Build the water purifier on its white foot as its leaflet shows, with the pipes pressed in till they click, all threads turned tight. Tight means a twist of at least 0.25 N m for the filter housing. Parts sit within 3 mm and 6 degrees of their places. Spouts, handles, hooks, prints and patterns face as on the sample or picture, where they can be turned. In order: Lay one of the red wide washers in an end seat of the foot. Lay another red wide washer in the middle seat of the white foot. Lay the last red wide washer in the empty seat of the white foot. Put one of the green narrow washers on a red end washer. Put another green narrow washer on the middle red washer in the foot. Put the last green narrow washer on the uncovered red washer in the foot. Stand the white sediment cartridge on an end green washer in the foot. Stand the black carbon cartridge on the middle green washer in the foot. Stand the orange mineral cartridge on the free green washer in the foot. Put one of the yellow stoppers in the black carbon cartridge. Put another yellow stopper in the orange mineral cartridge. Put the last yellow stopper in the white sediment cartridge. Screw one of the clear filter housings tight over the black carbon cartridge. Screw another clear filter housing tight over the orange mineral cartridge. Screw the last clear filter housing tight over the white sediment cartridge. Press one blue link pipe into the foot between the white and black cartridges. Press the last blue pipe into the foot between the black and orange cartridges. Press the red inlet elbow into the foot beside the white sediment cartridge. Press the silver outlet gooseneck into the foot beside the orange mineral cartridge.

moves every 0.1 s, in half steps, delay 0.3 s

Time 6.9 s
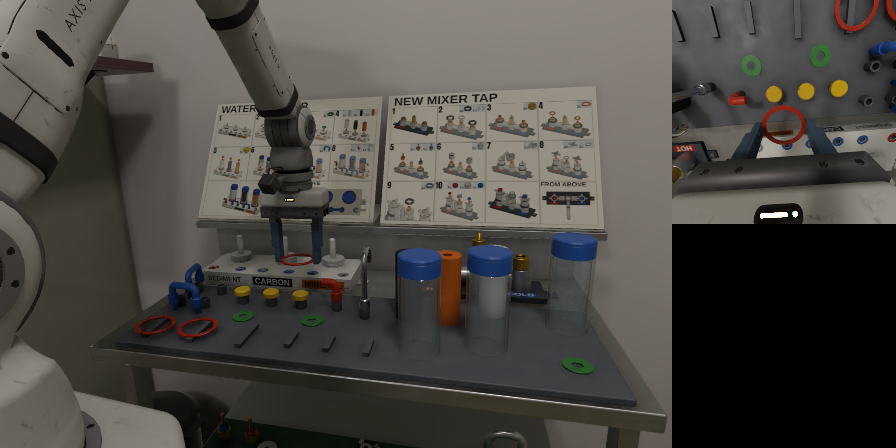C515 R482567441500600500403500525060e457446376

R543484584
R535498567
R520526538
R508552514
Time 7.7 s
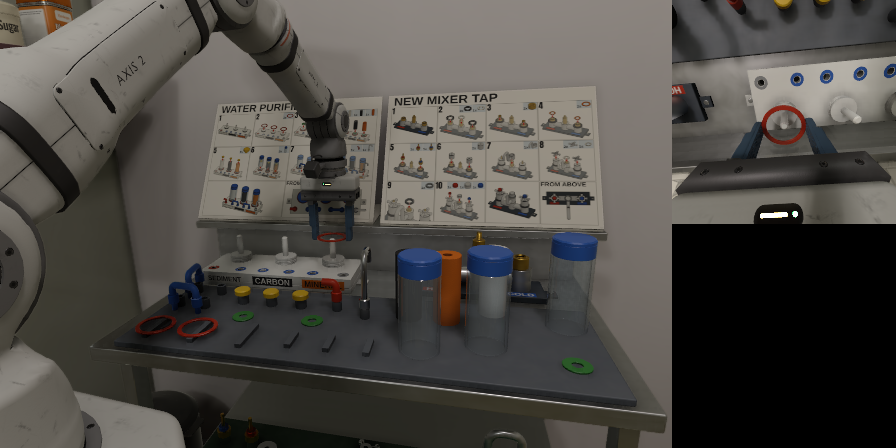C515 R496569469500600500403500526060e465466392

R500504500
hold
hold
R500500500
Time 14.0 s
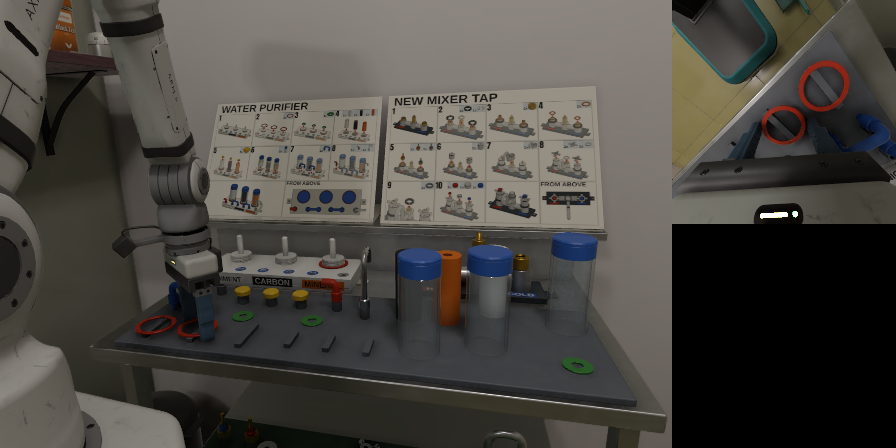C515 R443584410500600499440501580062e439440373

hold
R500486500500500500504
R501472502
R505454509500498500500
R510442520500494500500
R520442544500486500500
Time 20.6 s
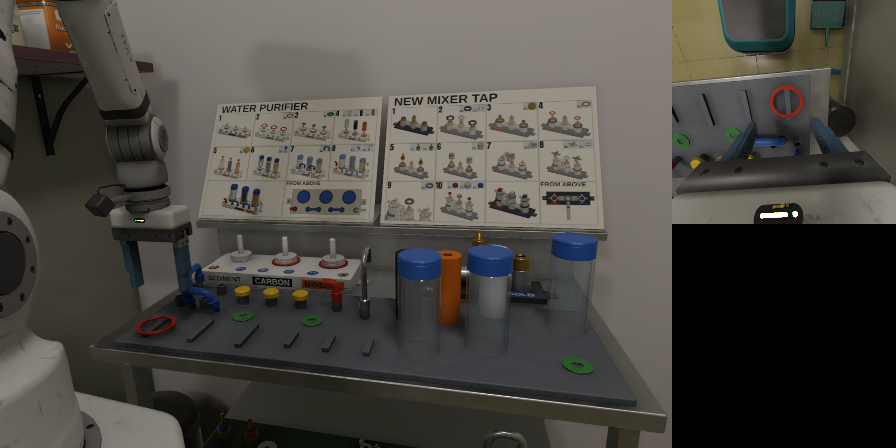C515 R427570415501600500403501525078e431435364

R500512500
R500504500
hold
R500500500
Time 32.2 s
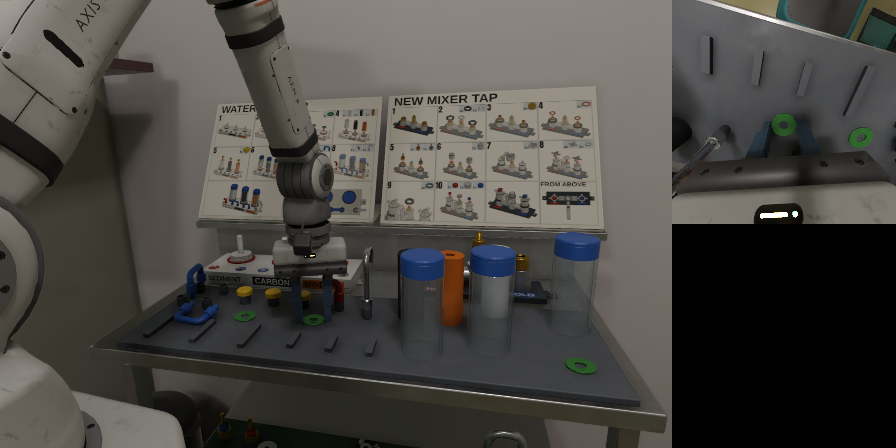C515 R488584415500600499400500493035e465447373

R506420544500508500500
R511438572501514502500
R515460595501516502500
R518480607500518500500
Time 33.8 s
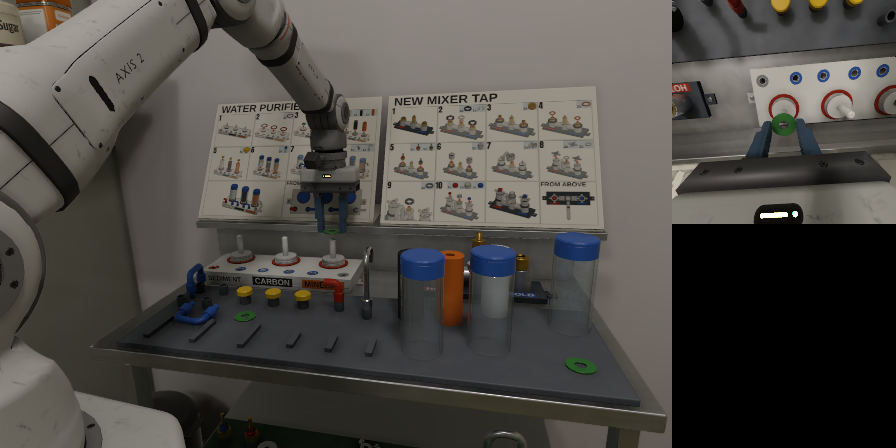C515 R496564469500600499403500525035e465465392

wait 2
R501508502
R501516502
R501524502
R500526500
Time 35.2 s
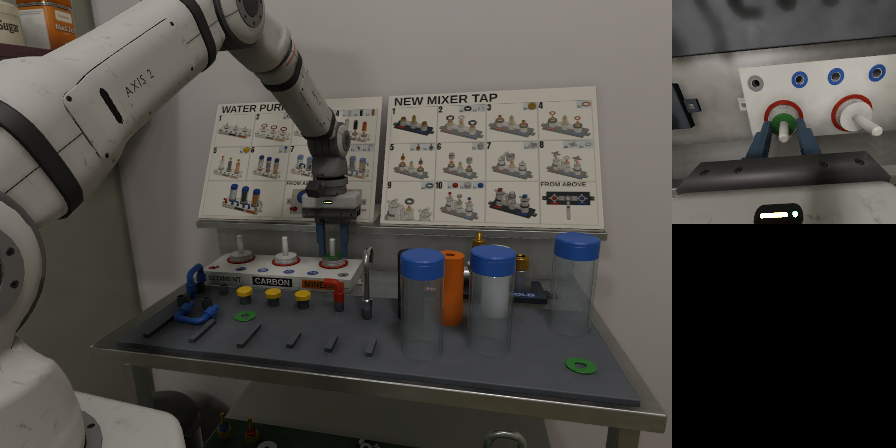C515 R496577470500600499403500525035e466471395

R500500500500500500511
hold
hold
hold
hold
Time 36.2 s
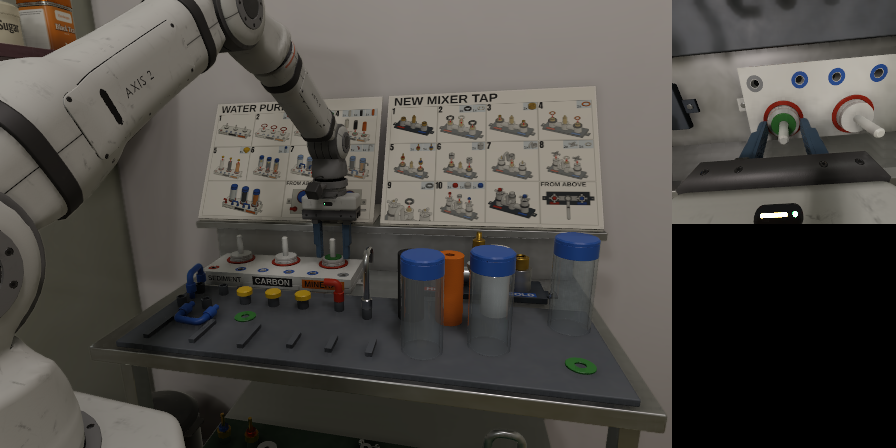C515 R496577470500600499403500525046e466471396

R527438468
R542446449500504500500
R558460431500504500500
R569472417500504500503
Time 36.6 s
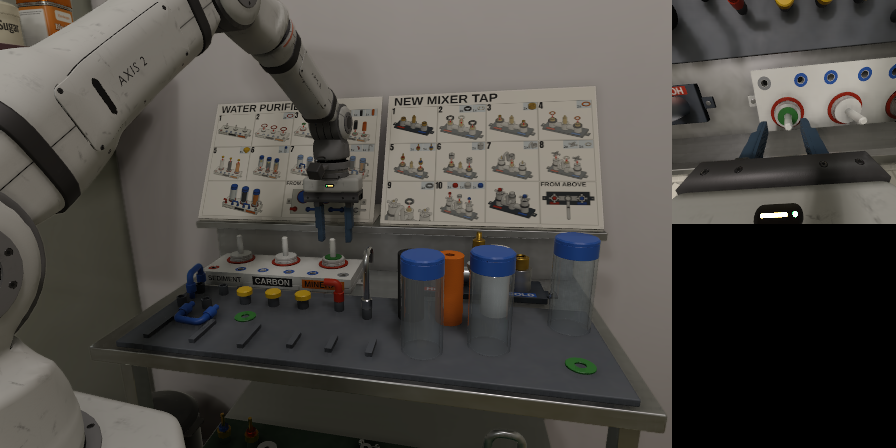C515 R498566467500600500403500526046e466466392

R573478410500506500500
R575476410500506500500
R576476412498506501500
R574478412498506501500
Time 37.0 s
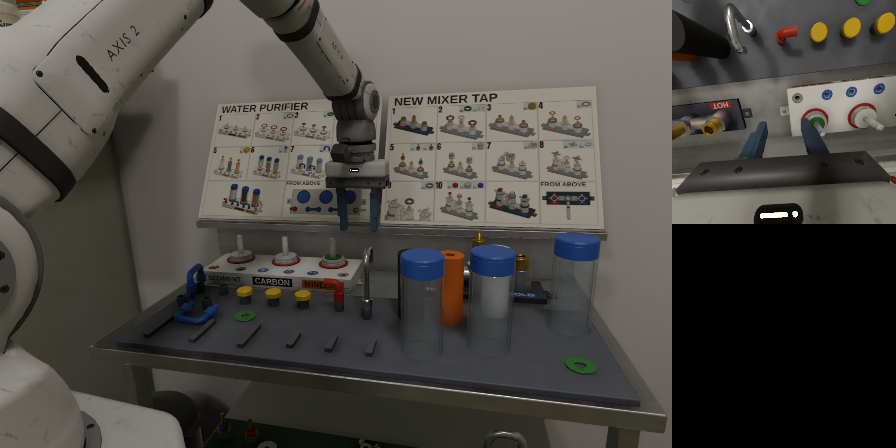C515 R511559452500600500404500529049e470457382

R574478412500506500500
R575478410499506498500
R575478410
R574478412498504501500
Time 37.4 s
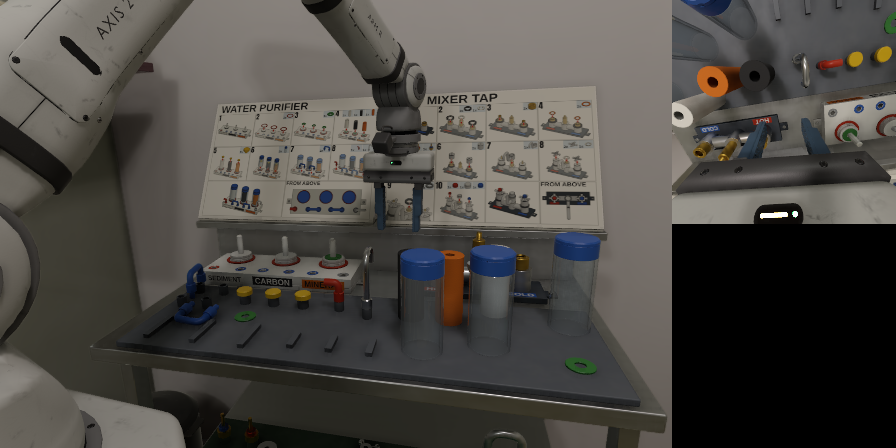C515 R527554433499600500406499533049e476451371

R574478412500506500500
R576478412499506498503
R574478412498506499500
R574478412498506501500
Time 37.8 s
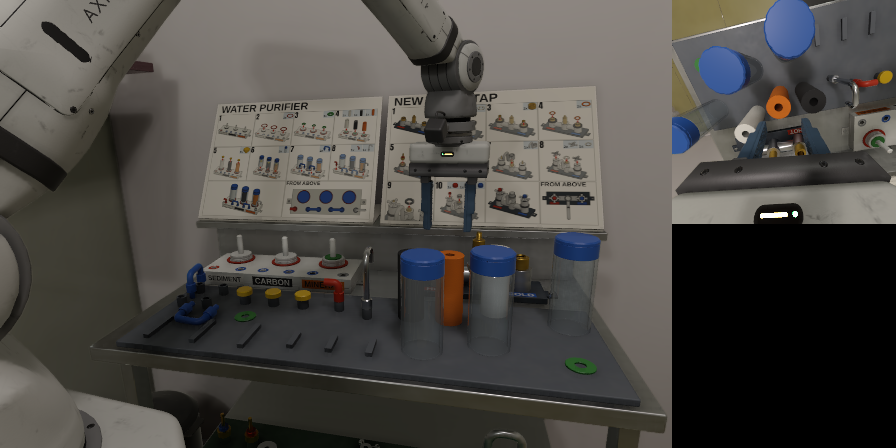C515 R543549414499600500407499537049e482447360

R576480412500506500500
R574488412500506500500
R568512420500506500500
R556542431
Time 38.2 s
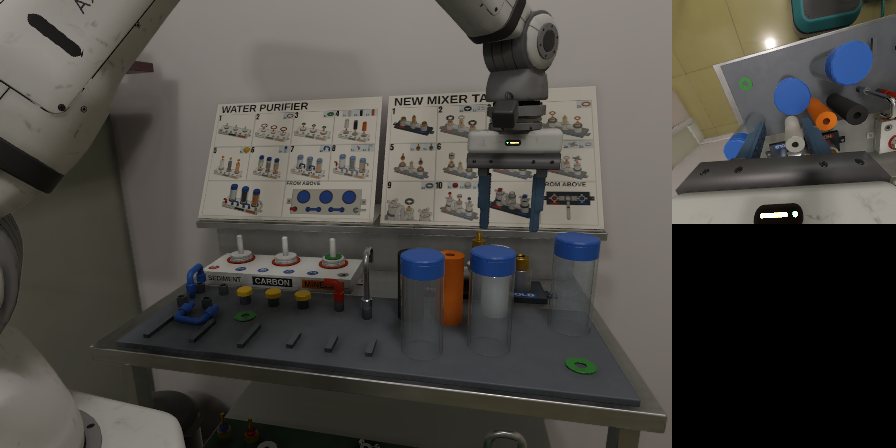C515 R559544395499600500409499541052e488446351

R538570455499502498500
R519588478
R507598494
R502598499
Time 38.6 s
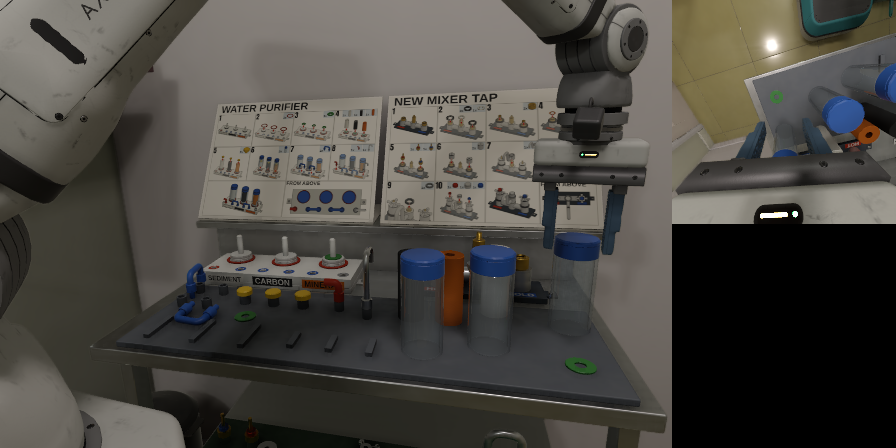C515 R573549379499600500410499544052e496450345

R500588500
R500574500
R500550500
R500528500
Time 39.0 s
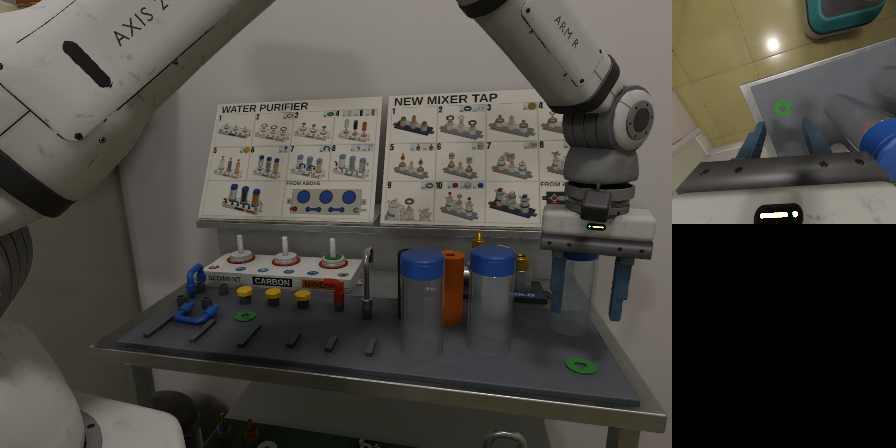C515 R574570377499600500410500544052e504458346

R500512500
R498506501
hold
hold
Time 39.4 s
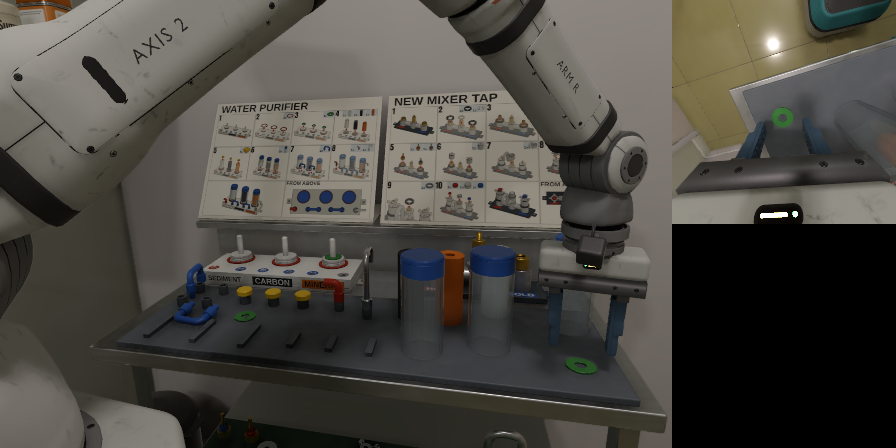C515 R574579378500600500410500544052e508463348

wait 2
R502506499
R503514497
R503520497
R501522498
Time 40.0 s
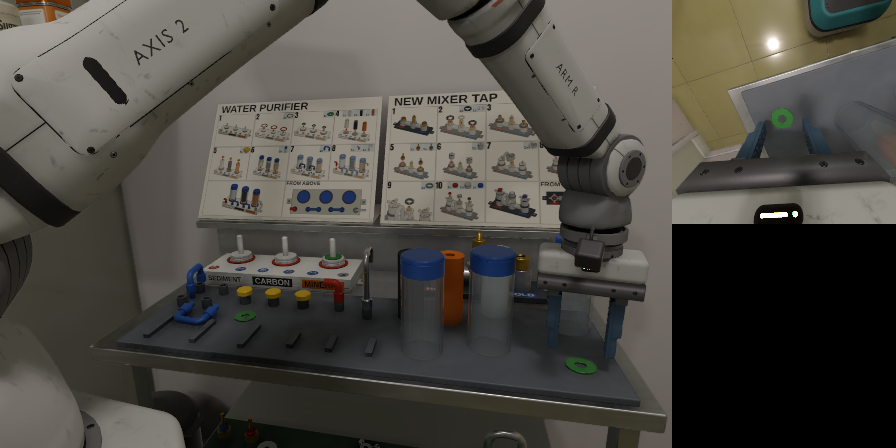C515 R574580378500600500410500544052e508463348

R500520500
R500516500
R500508500
hold
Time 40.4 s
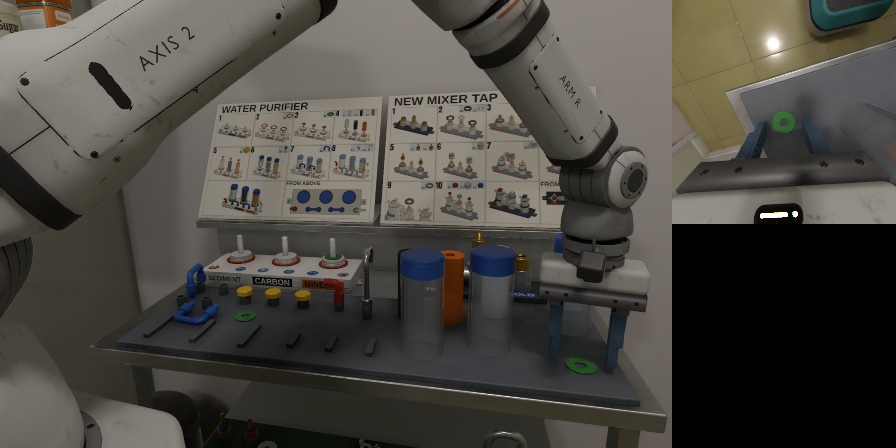C515 R575584377500600500410500544052e510466348

R500502500500500500476
hold
hold
hold
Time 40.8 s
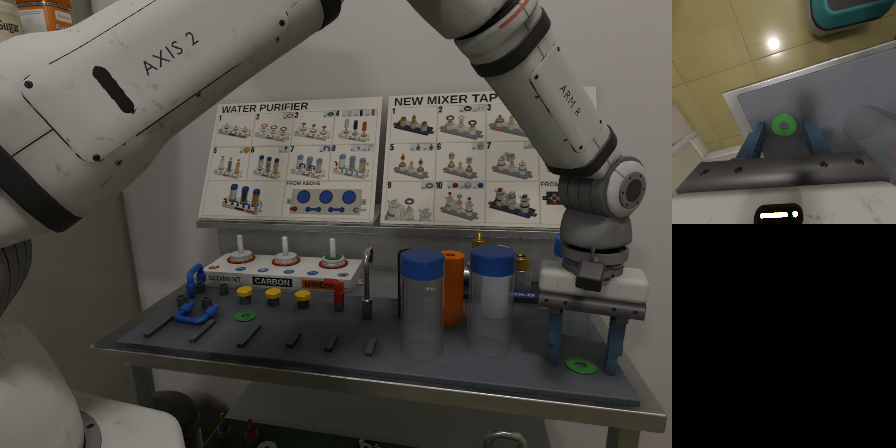C515 R575586377500600500410500544052e510467349

hold
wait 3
R500490500
R500472500
R498444499
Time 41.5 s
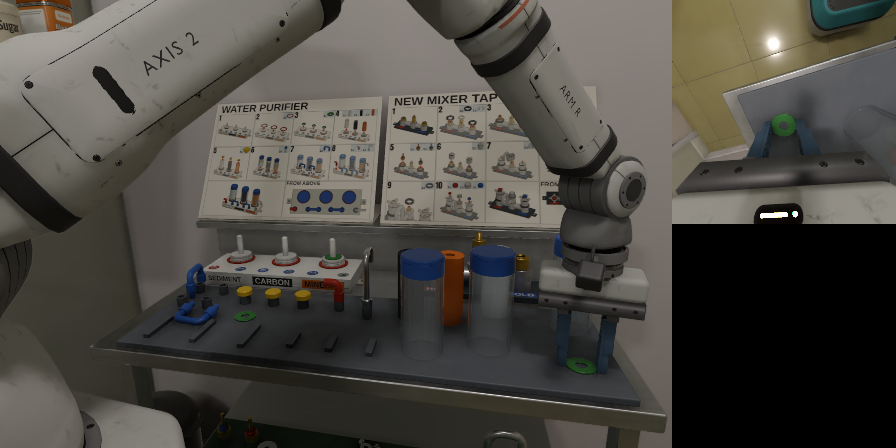C515 R575586377500600500410500544033e510467349

R498422499
R500406500
R500398500
R498396501
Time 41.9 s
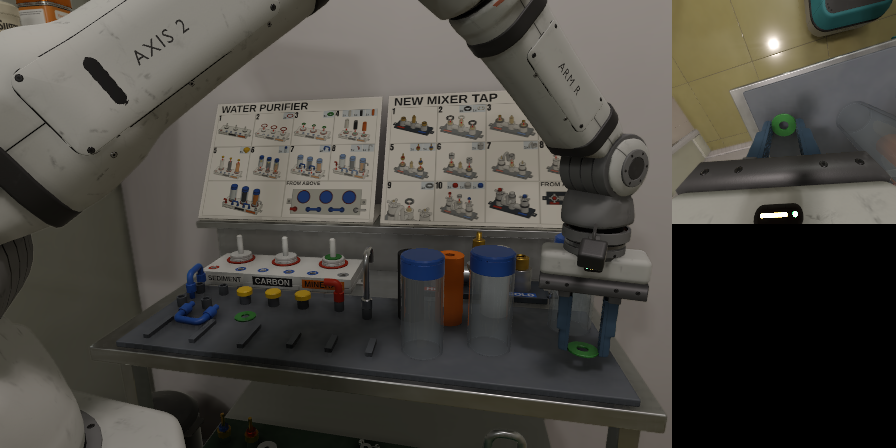C515 R575577377500600500410500544033e508463348

R495398503
R483404515
R466416530
R445444552500496500500
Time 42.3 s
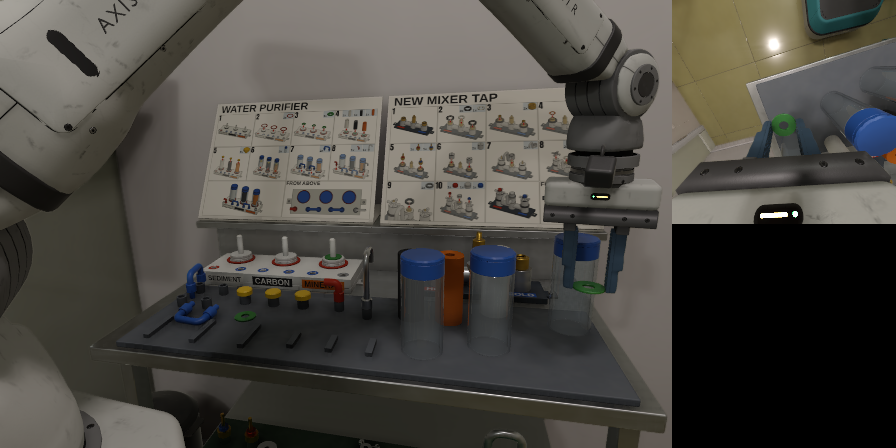C515 R575556377500600500410500544033e501454345

R428474571
R420500579499496502500
R418512580501496502500
R417518578501494502500
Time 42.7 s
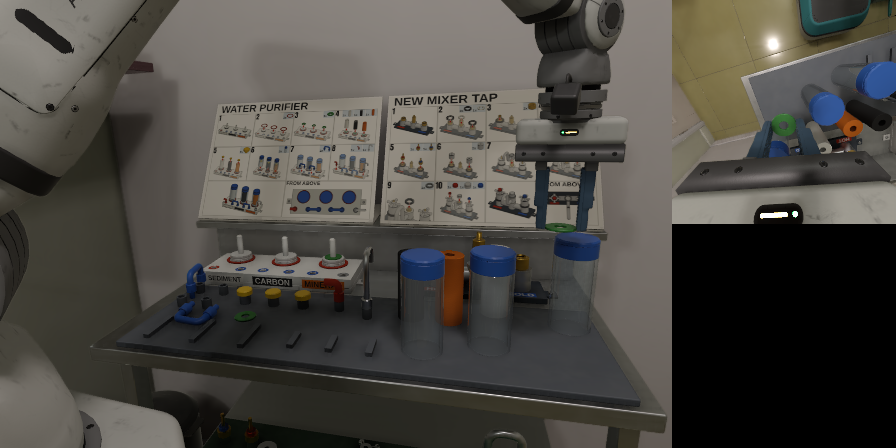C515 R566541385500600500409500542033e492446345

R415518578
R416518580500496500500
R418518580502494499500
R418518580
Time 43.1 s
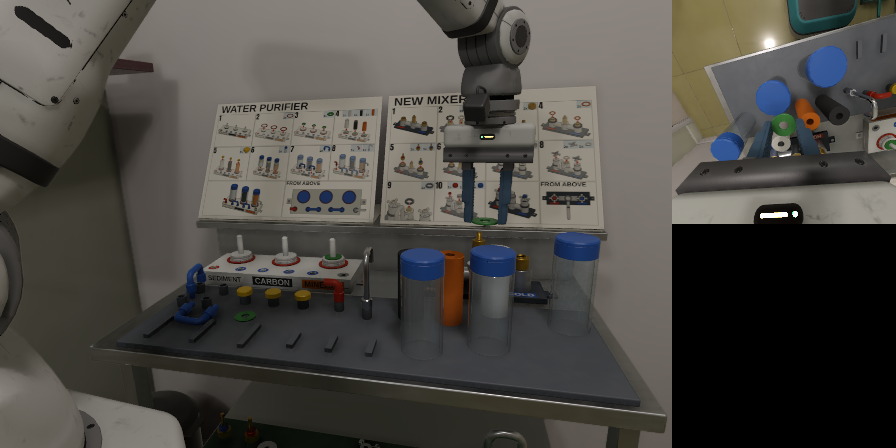C515 R548543402500600499408500539033e483443351

R418518580501496502500
R418518580501494502500
R418516580
R415516578500496500500
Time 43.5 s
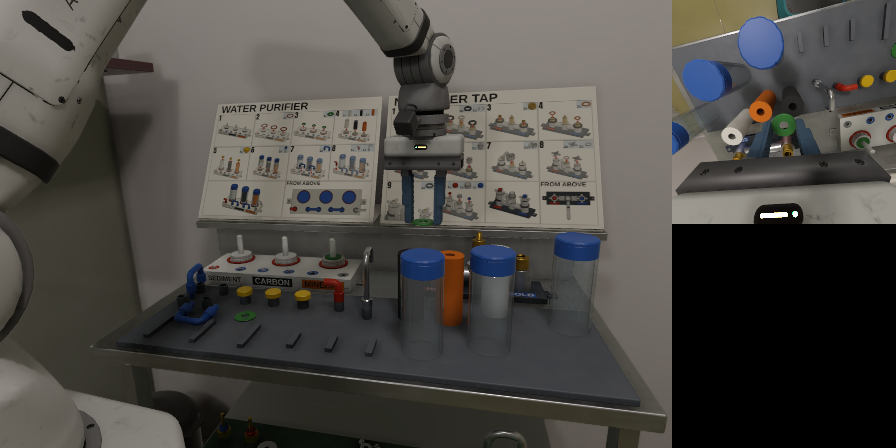C515 R530547419500600500407500537033e476443359

R415518578500496500500
R418518580500494500500
R418516580
R417518578502496501500
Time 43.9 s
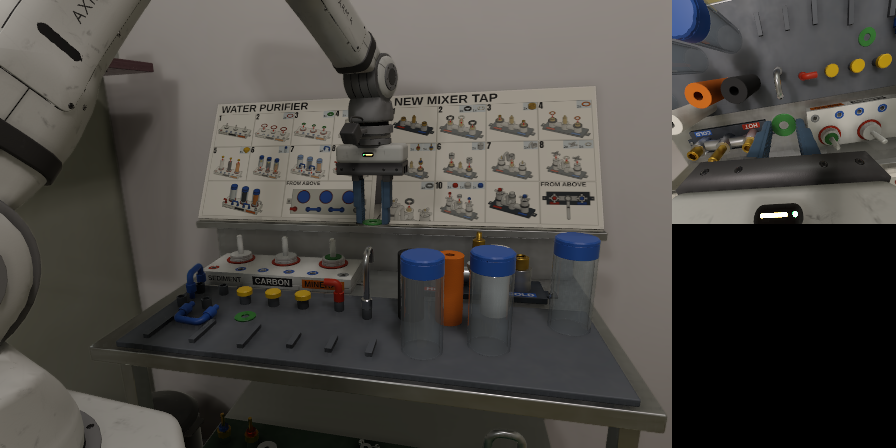C515 R512551436500600499406500533033e470445368

R417518578502494501500
R418516580
R417516578500496500500
R419516575500496500500
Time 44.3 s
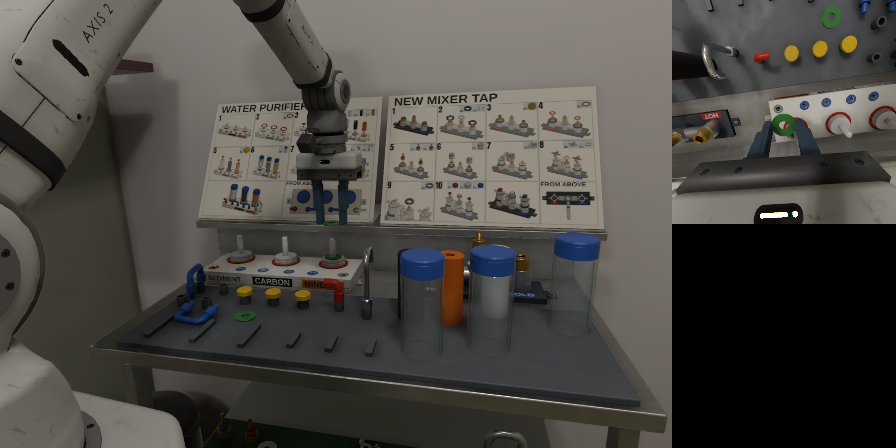C515 R494555453500600500405500530033e463450378

R425518570500496500500
R447524551
R471528531502498501500
R489522511
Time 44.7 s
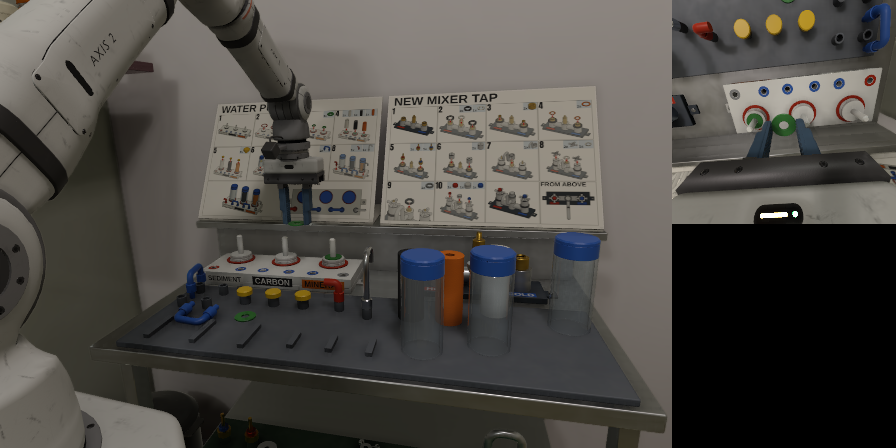C515 R477558470500600499404501527033e456457389

R497514503
hold
R500502500
hold
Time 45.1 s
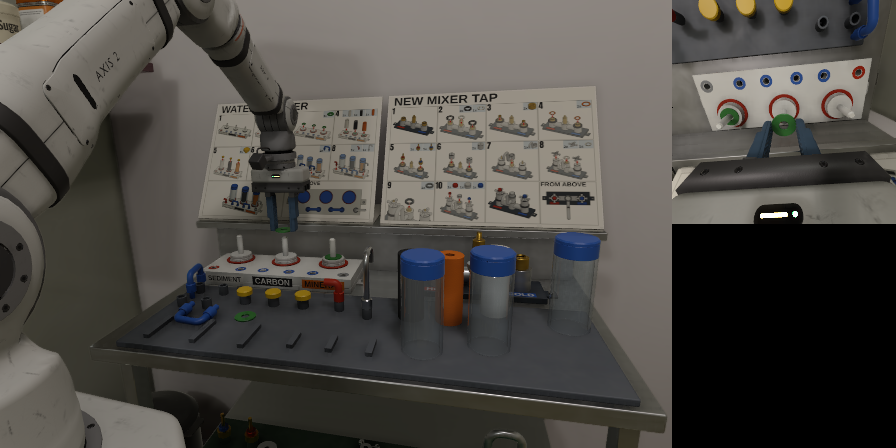C515 R471564476500600500403500526033e452463395

hold
R500508500
R502516499
R500524500
R500528500
R500538500
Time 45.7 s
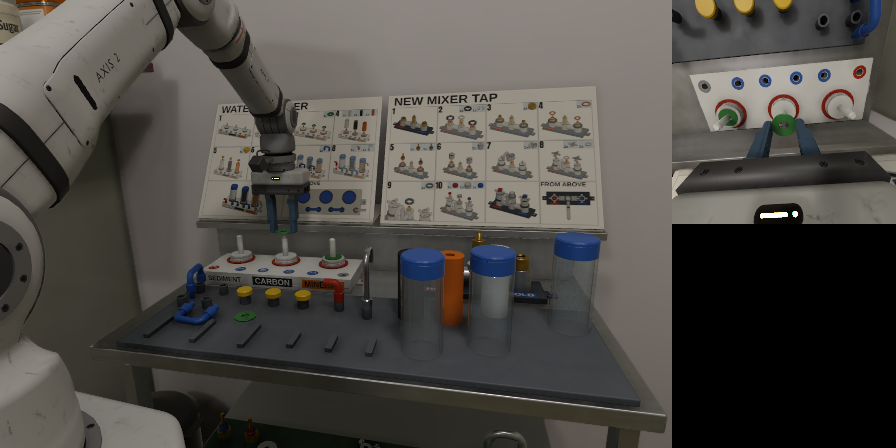C515 R471565476500600500403500526033e452464395

R500544500
R500538500
R500526500
hold
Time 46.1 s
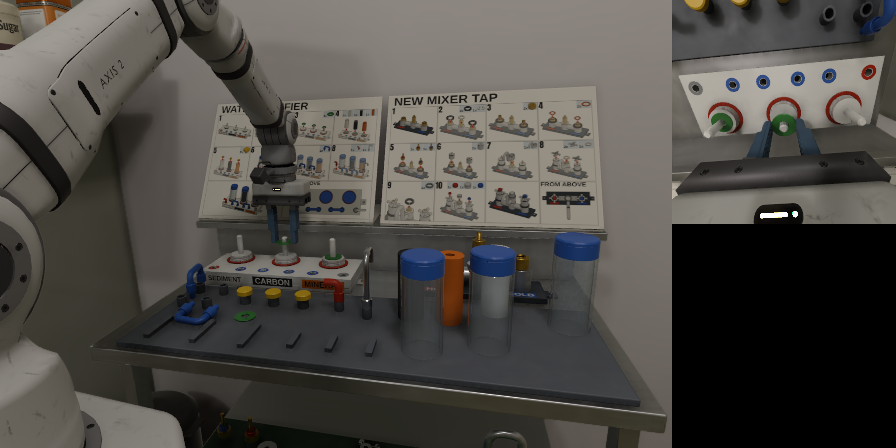C515 R471571476500600500403500526033e453467397

hold
hold
R500500500500500500513
hold
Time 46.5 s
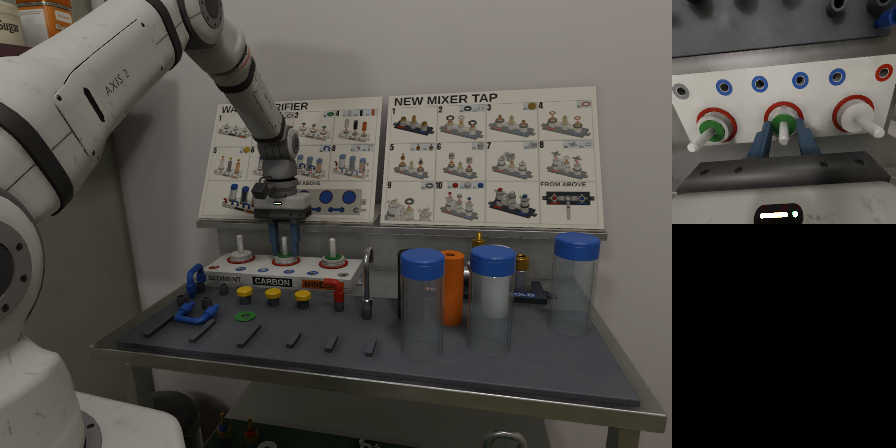C515 R471577476500600500403500526033e453470399

hold
hold
hold
hold
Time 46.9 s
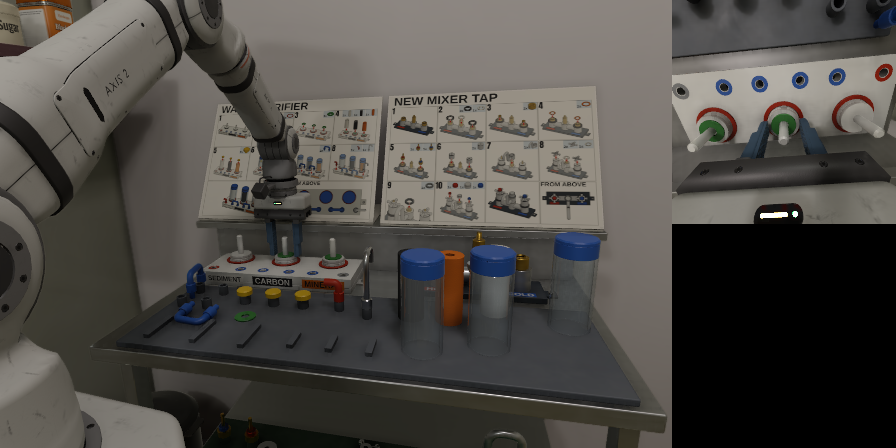C515 R471577476500600500403500526046e453470399

R499488498
R499476496
R494468479500506500500
R491468457498512501500
R483482430500518500500
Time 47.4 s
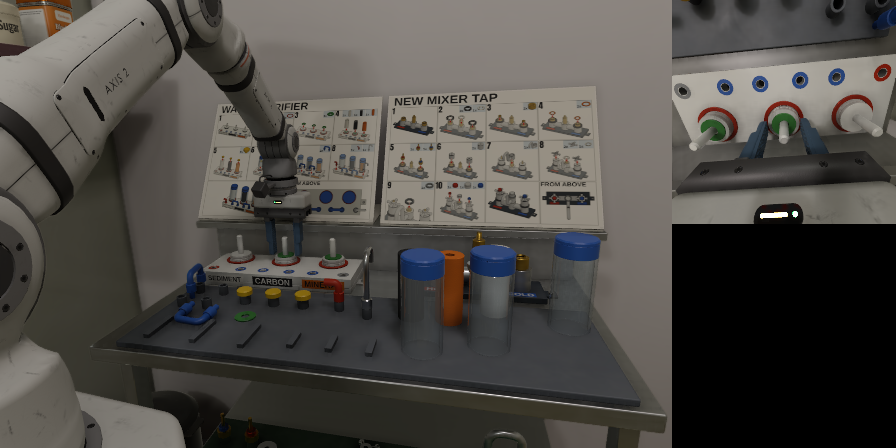C515 R471576476500600500403500526046e453469399

R478500409500526500503
R474508395500528500500
R476510395498530501500
R476510395498530501500
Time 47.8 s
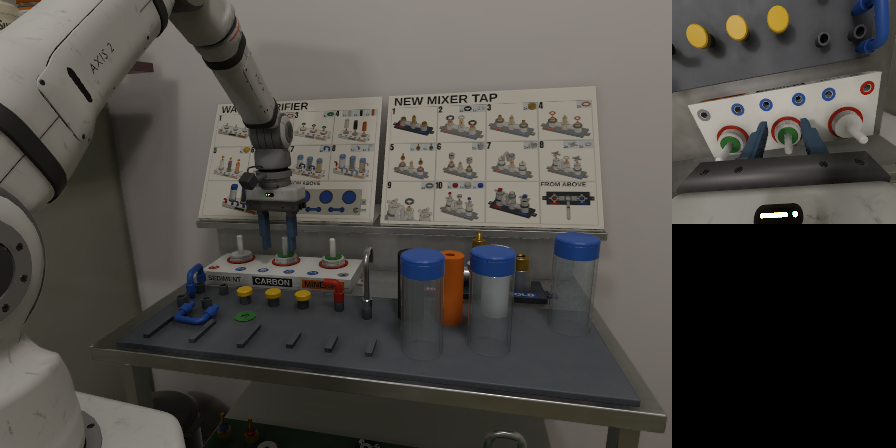C515 R468571465500600500407500536046e452460392

R476512395500528500500
R474510395500528500500
R476512401498528501503
R482518424498522501500
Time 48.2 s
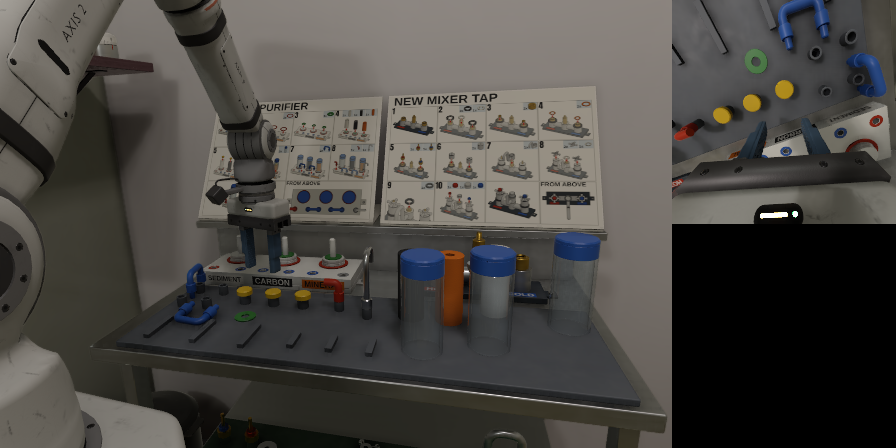C515 R462574439500600500418500557049e449446379

R489524451498514501500
R494522477
R498518492
R500510500500500500500
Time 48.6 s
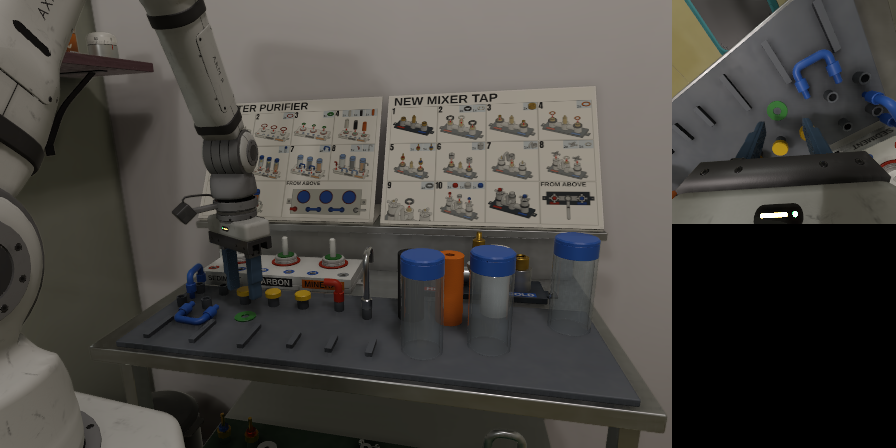C515 R459577423500600500428500569052e447441373

R500504500
hold
hold
hold
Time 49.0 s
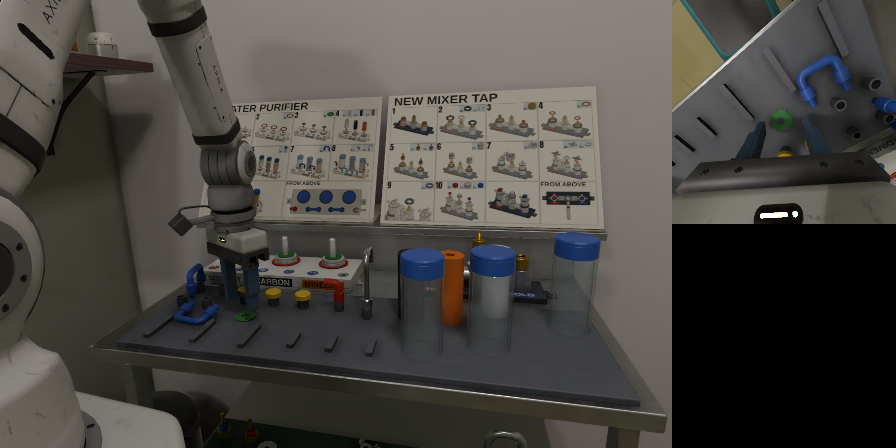C515 R458580421500600500429500570052e447442374

R504506499
R506514498
R506520498
R504522499
R501520498
R500516500
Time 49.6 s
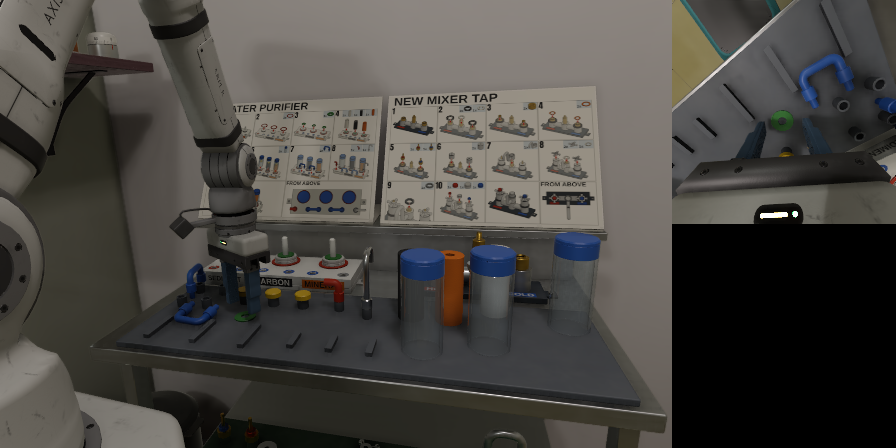C515 R459581421500600500429500570052e448443375

R500508500
R500504500500500500475
hold
hold
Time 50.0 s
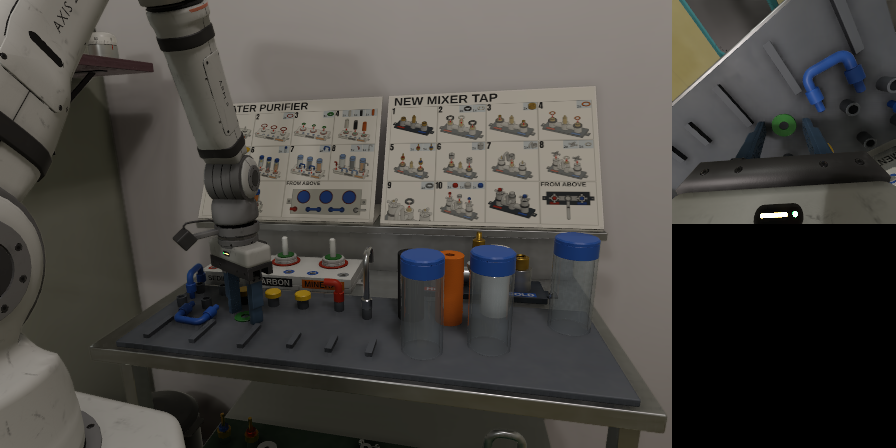C515 R459585421500600500429500570052e449445378

hold
hold
hold
hold
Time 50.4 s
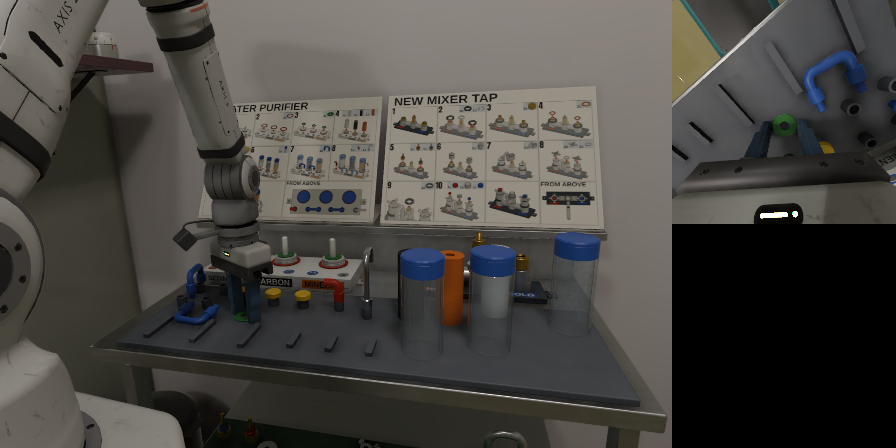C515 R459585421500600499429500570033e449445378

hold
R499492502
R499476504
R497454511500496500500
R493442520500494500500
R489442544500488500500
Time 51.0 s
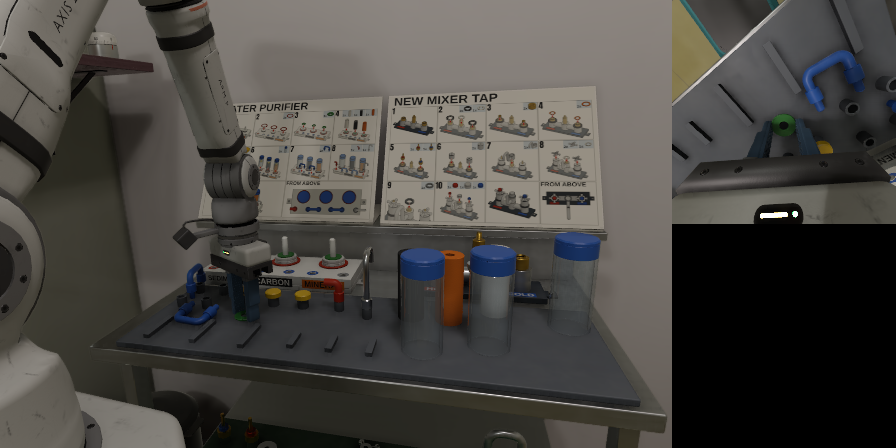C515 R459584421500600499429500570033e449445377

R485448568500484500500
R481460592500478500500
R476472606500474500500
R476478610500472500500
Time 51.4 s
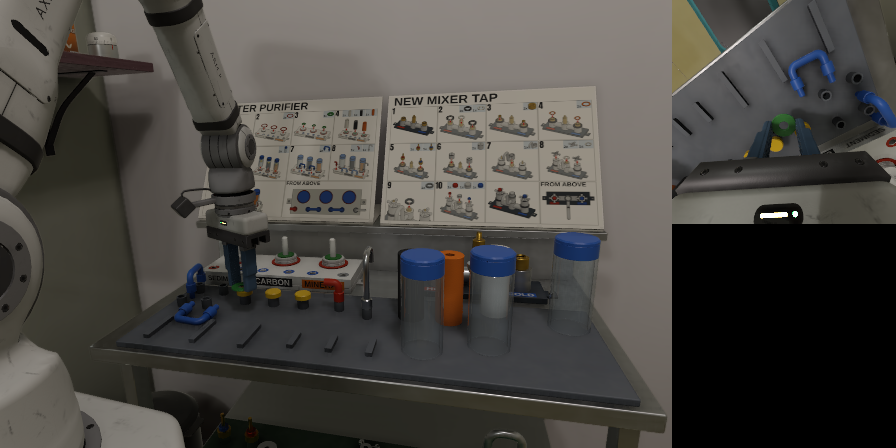C515 R458573428500600500424500566033e446441372

R476478610500474500500
R476476610502474501500
R476476610502472501500
R477476608502472499500
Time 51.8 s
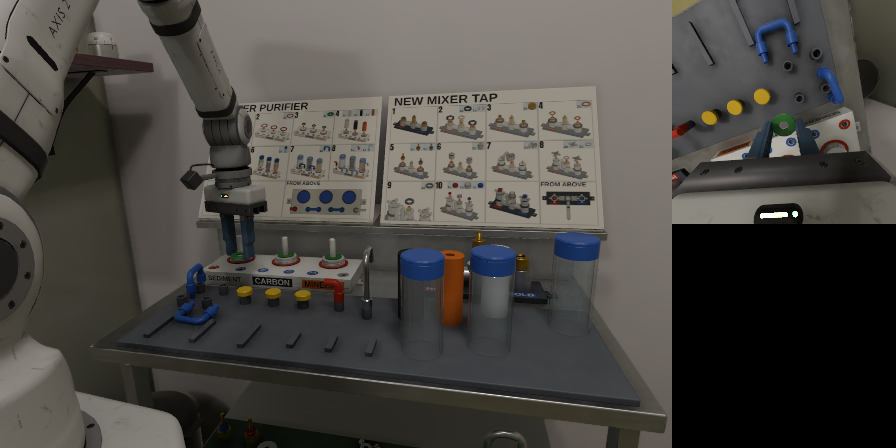C515 R453567451500600499413501550033e443446380

R479480599502476499500
R482496573502482499500
R489514544500490500500
R497518519500496500500
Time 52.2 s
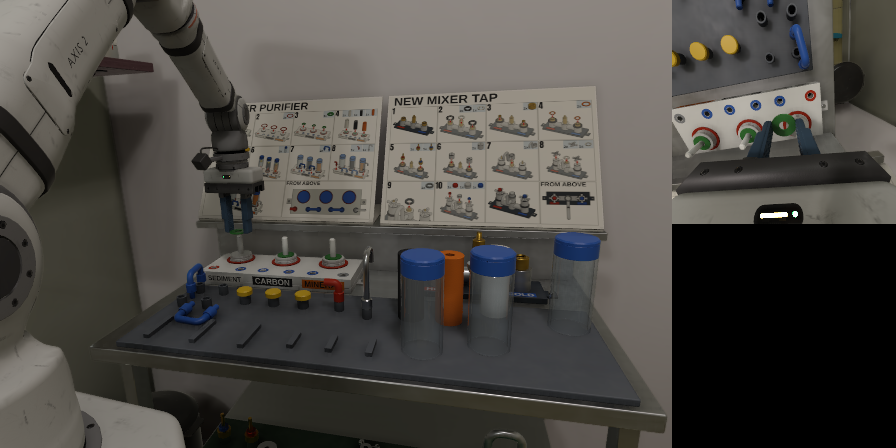C515 R448562474500600499405501532033e441457392

R500512506
R500504500
hold
hold
